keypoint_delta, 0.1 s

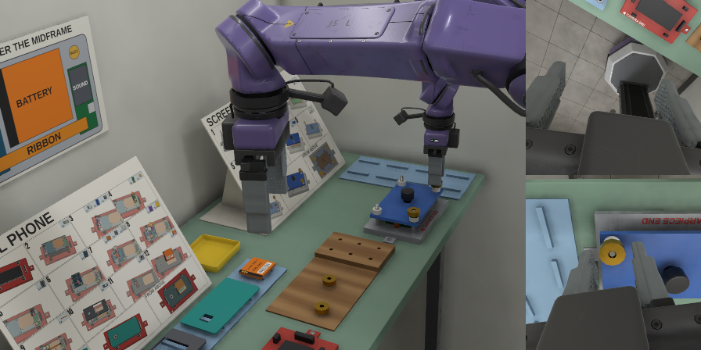R 347 718 1448, 0 100 0, -35 0 -94, 38. L -24 408 778, 0 100 0, 21 0 98, 94. Base. Camera 803, -3 43 90, 100 7 0

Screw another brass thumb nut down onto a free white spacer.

R485479480486500504515500497 L500500499500500500500500500
